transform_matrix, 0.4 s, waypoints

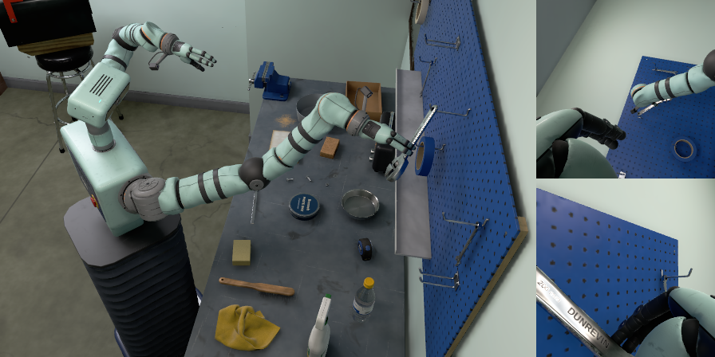R 544 -655 738, 65 -55 -53, -35 -83 44, 16, tips 12 24 104, 17 52 106, 3 55 105. L 351 -23 694, 61 -53 -59, 3 76 -64, 81, tips 13 10 103, 18 -89 104, 3 -90 105. Camera -212 -1172 1537, 39 57 -73, 82 -57 -1
right matrix: 0.679 -0.350 0.645 0.544 0.096 -0.829 -0.551 -0.655 0.728 0.436 -0.529 0.738; gripper: 0.016; thumb: 0.012 0.024 0.104; index: 0.017 0.052 0.106; middle: 0.003 0.055 0.105
left matrix: -0.793 0.033 0.608 0.351 -0.372 0.764 -0.527 -0.023 -0.482 -0.644 -0.594 0.694; gripper: 0.081; thumb: 0.013 0.010 0.103; index: 0.018 -0.089 0.104; middle: 0.003 -0.090 0.105

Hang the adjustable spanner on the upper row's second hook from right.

right matrix: 0.493 -0.438 0.752 0.567 0.072 -0.840 -0.537 -0.658 0.867 0.319 -0.383 0.723; gripper: 0.002; thumb: 0.015 0.042 0.098; index: 0.017 0.039 0.101; middle: 0.004 0.048 0.102
left matrix: -0.797 0.026 0.603 0.350 -0.374 0.763 -0.527 -0.022 -0.474 -0.646 -0.599 0.694; middle: 0.003 -0.089 0.105
